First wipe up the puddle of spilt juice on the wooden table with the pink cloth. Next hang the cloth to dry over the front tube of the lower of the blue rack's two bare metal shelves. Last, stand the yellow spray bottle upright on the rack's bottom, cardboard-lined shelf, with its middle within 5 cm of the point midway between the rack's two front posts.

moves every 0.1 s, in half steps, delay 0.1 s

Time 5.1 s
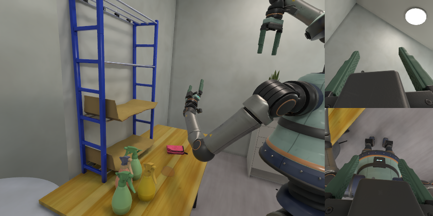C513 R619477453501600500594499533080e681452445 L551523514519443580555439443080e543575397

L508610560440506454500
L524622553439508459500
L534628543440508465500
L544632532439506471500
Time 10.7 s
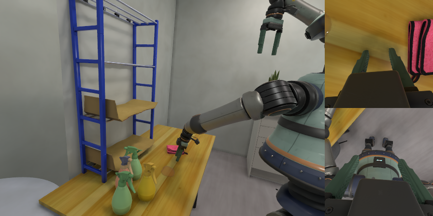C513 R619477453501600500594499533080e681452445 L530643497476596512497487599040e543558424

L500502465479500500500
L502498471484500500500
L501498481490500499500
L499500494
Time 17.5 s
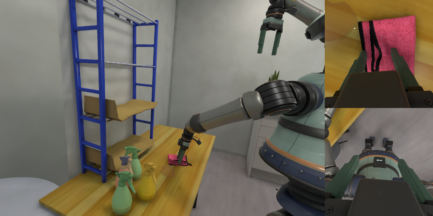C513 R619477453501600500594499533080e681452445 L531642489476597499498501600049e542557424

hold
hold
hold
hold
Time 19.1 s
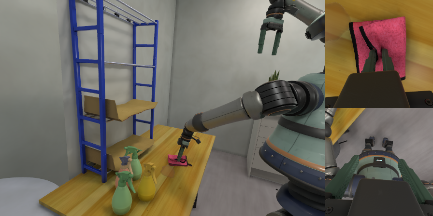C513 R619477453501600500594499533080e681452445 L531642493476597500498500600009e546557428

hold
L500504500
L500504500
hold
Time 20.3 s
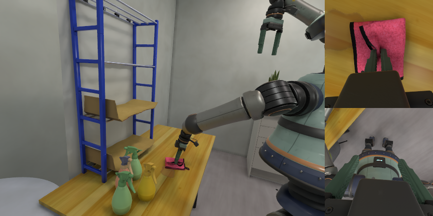C513 R619477453501600500594499533080e680452445 L525642481476597500499499600007e533556414

L473504446
L473504446
L476504447
L476504447
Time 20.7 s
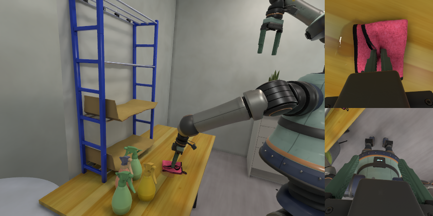C513 R619477453501600500594499533080e680452445 L520642470476597500499499600007e527554405

L475502445
L475504445
L473504446
L475502445
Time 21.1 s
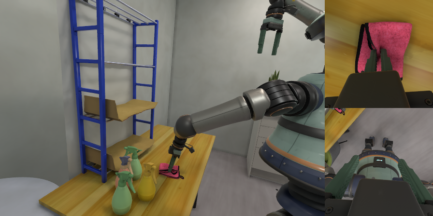C513 R619477453501600500594499533080e680452445 L515642460476597500499499600007e523552395

L473502446
L471504454
L472504468
L485504502e501496509
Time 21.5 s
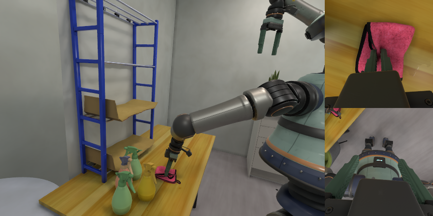C513 R619477453501600500594499533080e680452445 L509642451476597500499499600007e520549388

L501504537e511506538
L516502558
L526504561
L534504561
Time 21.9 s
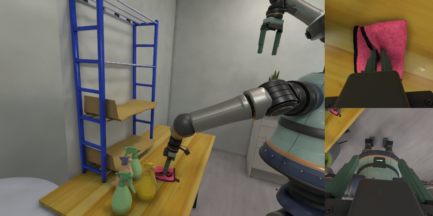C513 R619477453501600500594499533080e681452445 L510642459476597499498501600007e524551398

L534502561
L536504562
L539504554
L545502522
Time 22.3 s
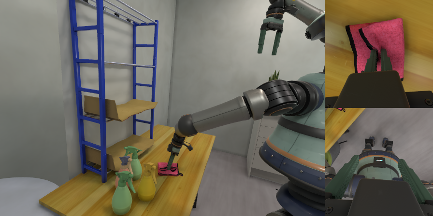C513 R619477453501600500594499533080e681452445 L516642472475597499498500600007e530555409

L545502485
L520502456
L490502439
L473502435
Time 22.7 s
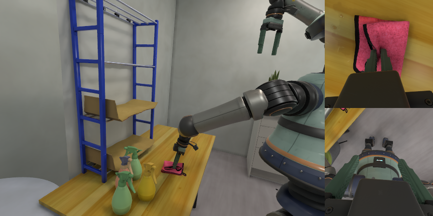C513 R619477453501600500594499533080e681452445 L522642468475597500499499600007e527554402

L470500434e472478449
L468500433e473474451
L470500437
L475500445
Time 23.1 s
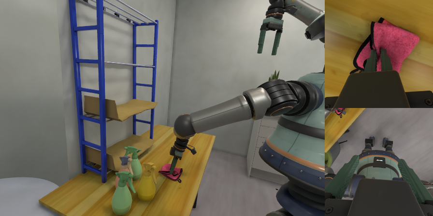C513 R619477453501600500594499533080e681452445 L516642455476597500499500600007e521550391

L481500460
L490500478
L496500493
hold
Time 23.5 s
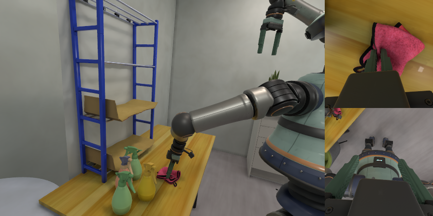C513 R619477453501600500594499533080e681452445 L513642447476597499499500600007e520548387

hold
hold
L498476504496504505500
L496450509493508509500
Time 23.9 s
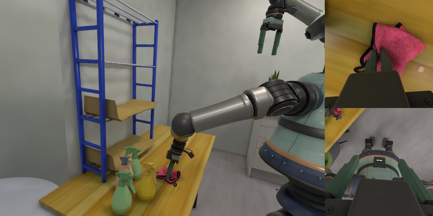C513 R619477453501600500594499533080e681452445 L513641447475597499499501600007e519547387

L496424516489510513500
L495408519487512517500
L496398521485514518500
L495396519485514518500
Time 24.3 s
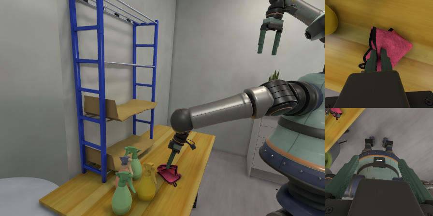C513 R619477453501600500594499533080e681452445 L512624451465593494506509599007e518542390

L494394522485514518500e497472530
L494396522483514519500e498470536
L492396518483514522500
L489394516483516522500
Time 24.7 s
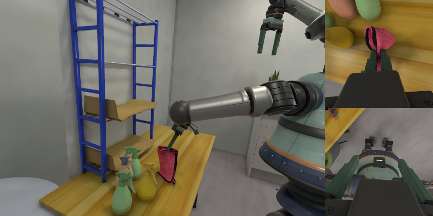C513 R619477453501600500594499533080e680452445 L511600455451586488515522596007e518536397

L484396512481518523500
L482398508480518526500e501460530
L481402507480518526500e499440526
L480408505482518525500e499420522
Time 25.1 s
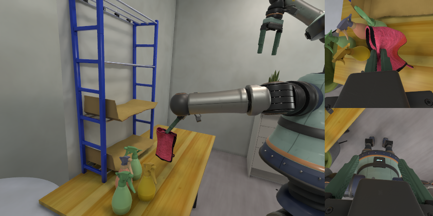C513 R619477453501600500594499533080e681452445 L507577458434574484522538590007e518527403

Re502500499 L476414502481518523500e502412515
L474414499480518526500e505416509
L474414499480518526500e509420504
L476416498479518524500e512428500
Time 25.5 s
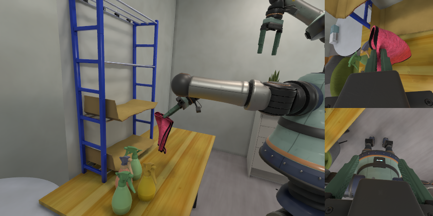C513 R619477453501600500594499533080e681451444 L502558458420558485525555580007e519508405

L477414500480518526500e510436494
L477414500480518526500e510444489
L478414501480518526500e510450485
L478416501482518525500e507462480
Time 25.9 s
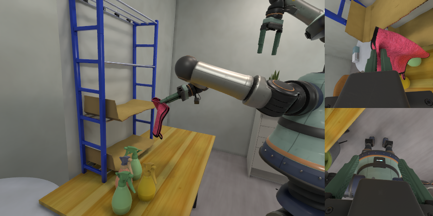C513 R619477453501600500594499533080e681451444 L497539458409540489523571567007e521496402

L476414502482518525500e505464474
L478416501480518526500
L478416501480518526500
L479416503480518526500
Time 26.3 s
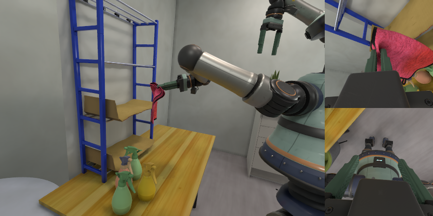C513 R619477453501600500594499533080e681452444 L492520458402521498517583553007e521489396

L477416504480518526500
L475418505482518525500e492502458
L473418509482518525500e486516457
L468420512480518526500e485526458
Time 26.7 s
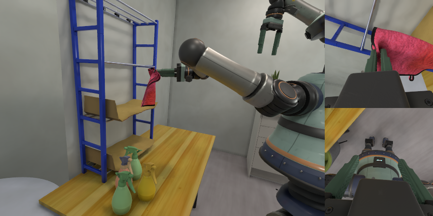C513 R619477453501600500594499533080e681451444 L487502459401504510507592539007e520489387

L467420515480518526500e485532462
L465422516480518526500e485536462
L462424518480520526500e488536463
L460426519480520526500e491534468
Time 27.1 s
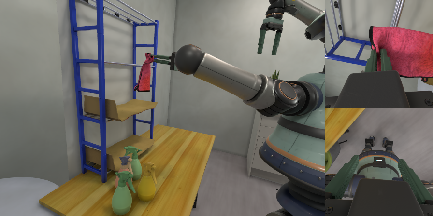C513 R619477453501600500594499533080e681452444 L479484462404488524494597524007e517496379

L463430520482518525500e492532475
L466438517483516522500e494524482
L475452512487512517500e498510485
L483470507493508511500
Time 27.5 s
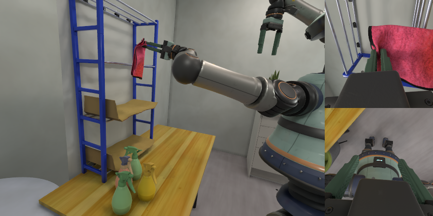C513 R619477453501600500594499533080e681451444 L471470466411477538480597513007e516501374

L493484504497504506500
hold
hold
hold
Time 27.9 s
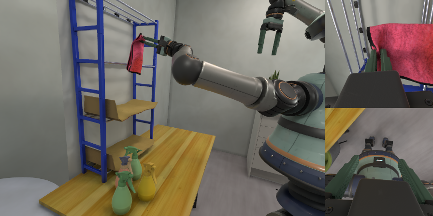C513 R619477453501600500594499533080e681452444 L470467467413474541476597511007e516501374

hold
hold
hold
hold
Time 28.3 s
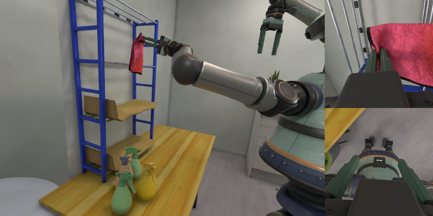C513 R619477453501600500594499533080e681452444 L470467467413474541477597511007e516501374

hold
hold
hold
L477498511
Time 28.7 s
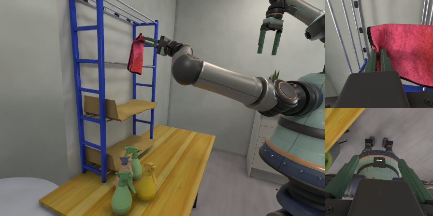C513 R619477453501600500594499533080e681452444 L470467467413474541477597511007e516501374

L451498524
L432498535
L423496538
L420496538
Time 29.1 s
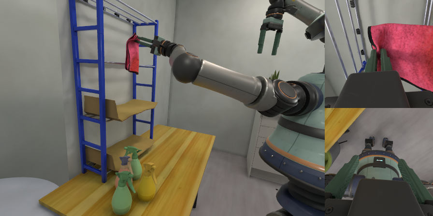C513 R619477453501600500594499533080e681452444 L458466472412474541477597511007e516498380

L420496538
L421496539
L426498539
L446512527e510494550
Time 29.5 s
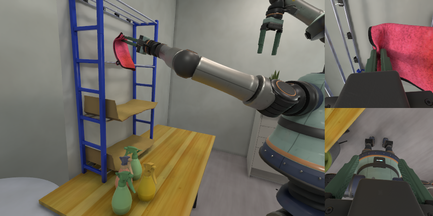C513 R619477453501600500594499533080e681452444 L440465480412474541476597511007e518496393

L473528513e503502521
L509542495
L537554480
L551556472
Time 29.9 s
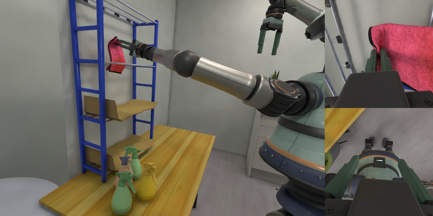C513 R619477453501600500594499533080e681451445 L437473482413474541476597511007e517499391

L554552473
L558548473
L562544471
L559542470
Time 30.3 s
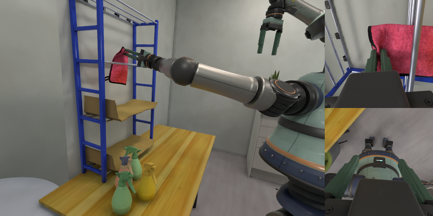C513 R619477453501600500594499533080e681451445 L450484476413474541477597511007e515505380

L558546473
L542554480
L523564489
L509570495
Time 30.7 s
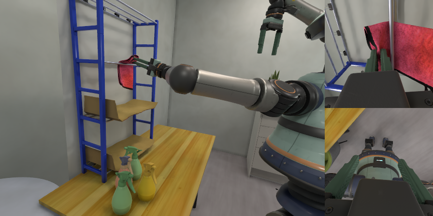C513 R619477453501600500594499533080e681451445 L460495471413474541477597511007e514510375

L502570499
L495566503
L490562506
L488554507
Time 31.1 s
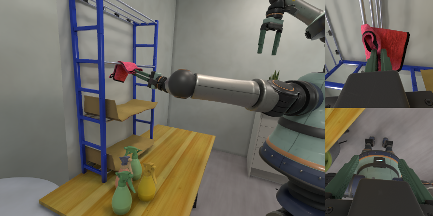C513 R619477453501600500594499533080e681451445 L460510471413474541476597511007e514513377

L489544504
L492524502
hold
hold
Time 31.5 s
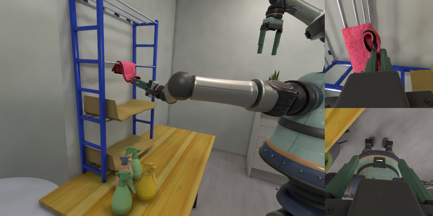C513 R619477453501600500594499533080e681451445 L458518472413474541476597511007e514514379

hold
hold
hold
hold
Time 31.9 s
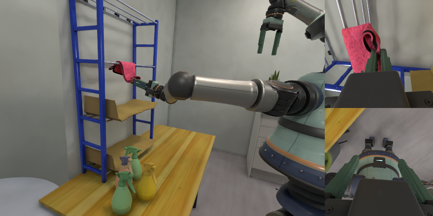C513 R619477453501600500594499533080e681451445 L458518472413474541476597511007e514513379

hold
hold
hold
hold
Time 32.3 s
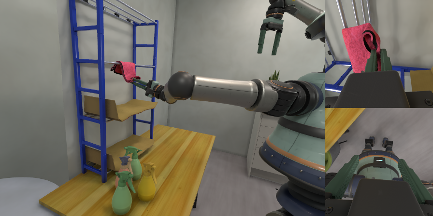C513 R619477453501600500594499533080e681451445 L458518472413474541476597511007e514513379

hold
hold
hold
hold
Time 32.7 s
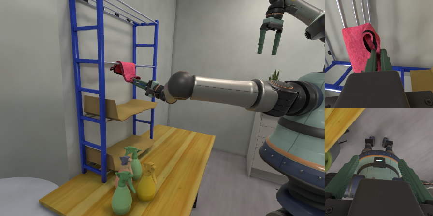C513 R619477453501600500594499533080e681451445 L458517472413474541476597511007e514513379

hold
hold
hold
hold
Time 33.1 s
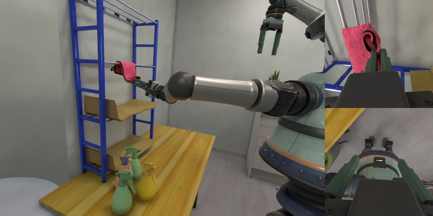C513 R619477453501600500594499533080e681451445 L458517472413474541476597511007e514513379

hold
hold
hold
hold
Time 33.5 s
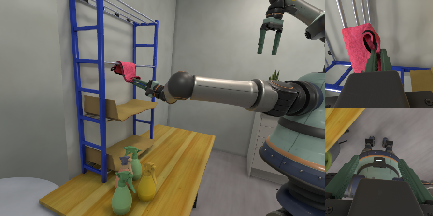C513 R619477453501600500594499533080e681451445 L458517472413474541476597511007e514513379

hold
hold
hold
hold
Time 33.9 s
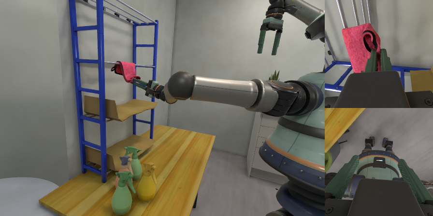C513 R619477453501600500594499533080e681451445 L458517472413474541476597511007e514513379

hold
hold
L500500500500500500528
hold
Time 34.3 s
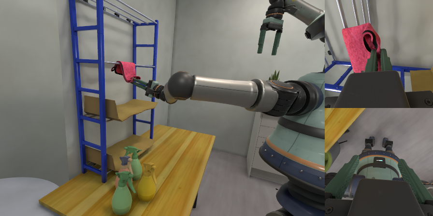C513 R619477453501600500594499533080e681451445 L458517472413474541476597511007e514513379

hold
hold
hold
hold
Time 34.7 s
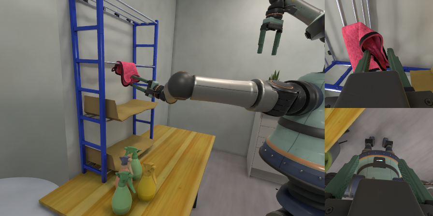C513 R619477453501600500594499533080e681451445 L458518472413474541476597511035e514513379

L500500500500500500512
hold
hold
hold
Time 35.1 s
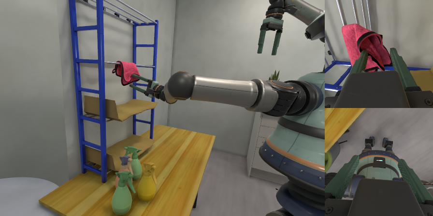C513 R619477453501600500594499533080e681451445 L458518472413474541476597511047e514513379

L503502498
L520510491
L540518481
L552524474
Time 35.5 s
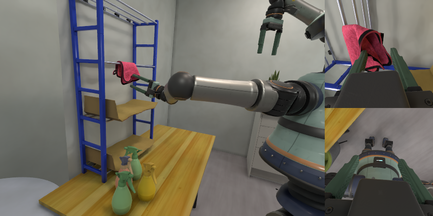C513 R619477453501600500594499533080e681451445 L461519471413474541477597511047e514514377

L559526470
L552524474
L538518482
L520510491
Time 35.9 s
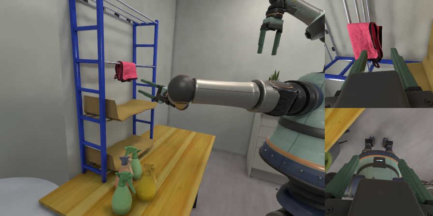C513 R619477453501600500594499533080e681451445 L473524465413474541477597511047e514516374

hold
L500500500
hold
hold
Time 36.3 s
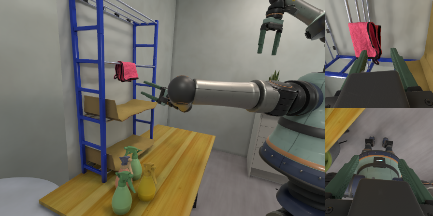C513 R619477453501600500594499533080e681451445 L475525464413474541476597511047e514516374

L504510495506496499500
L509520488514494496500
L512530481521490492500
L516540476527488491500e497518534
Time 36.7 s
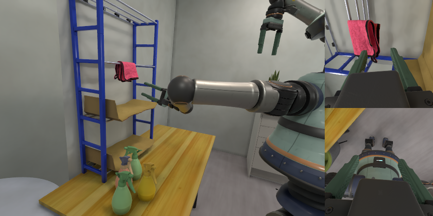C513 R619477453501600500594499533080e681451445 L476528462411473537478596517047e513517378

Re496506498 L519546473530486492500e500524539
L518546471532484491500
L518544471532484491500
L520546474530486492500
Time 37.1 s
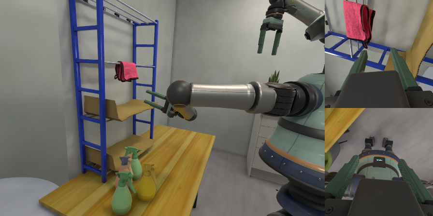C513 R619477453501600500594499533080e680452444 L480538456406473520482591537047e514522386

L520538486523490491500e506552515
Re502496503 L514526492515494494500e507570489
L504518484512494497500e510568478
L506516487512494497500e513562483
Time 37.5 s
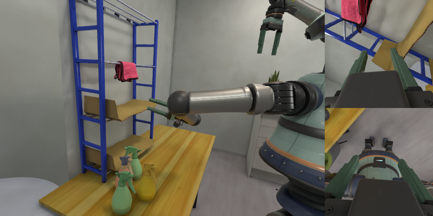C513 R619477453501600500594499533080e681451445 L483545453404475510483585550047e515535386

L506518487511494498500e515558486
L509526483516492495500e522570487
L513536479524488493500e535588489
L516544472528486493500e546594492
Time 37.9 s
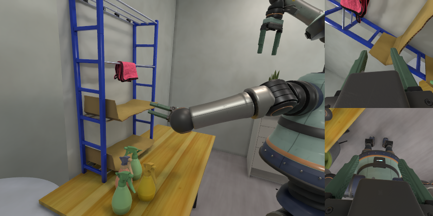C513 R619477453501600500594499533080e681451445 L485550450403478502483579559047e521551384

L519550468530484492500e552588493
L521550469532484491500e555580495
L521550472532484491500e556570500
L521552472530484492500e556562500
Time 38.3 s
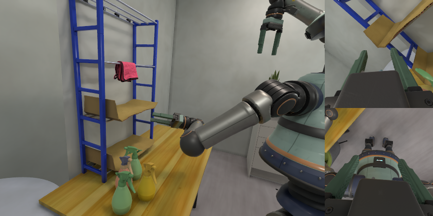C513 R619477453501600500594499533080e681452445 L489560443402486486480565573047e533568383

L522552471532486491500e557554499
L523552472532486491500e560550500
L523554472533484492500e566550501
L523558472531484493500e572548500
